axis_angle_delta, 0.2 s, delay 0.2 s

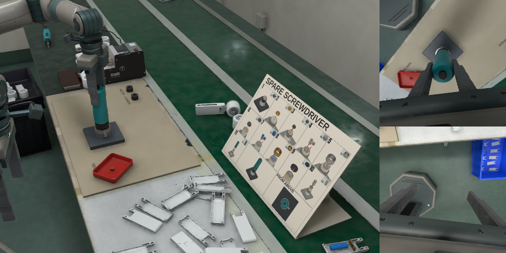R 408 -309 237, 0 0 -100, 0 -100 0, 128. L 596 195 168, 0 0 -100, 43 90 0, 47. Base. Camera 651 -1083 897, 16 81 -56, 98 -19 0

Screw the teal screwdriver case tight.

right position: 0.0 0.0 0.0
left position: 0.0 0.0 0.0; rotation: 0.12 0.69 -0.71 0.1; gripper: 5.8
base: 0.0 0.0 0.0
